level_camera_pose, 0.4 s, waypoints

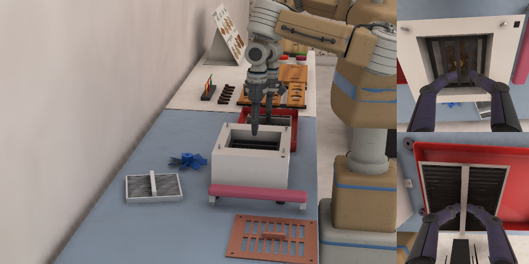R 250 707 2074, 0 100 0, 16 0 99, 6, tips 0 -10 146, 0 12 146. L 173 636 1758, 0 100 0, -17 0 -98, 22, tips 0 20 146, 0 -19 147. Base. Camera 1576, 0 35 94, 100 0 0
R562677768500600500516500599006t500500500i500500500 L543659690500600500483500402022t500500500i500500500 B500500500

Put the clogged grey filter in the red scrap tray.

R563688768500600500516500599000t500515492i500477488 L543661694500600500483500402023t500501500
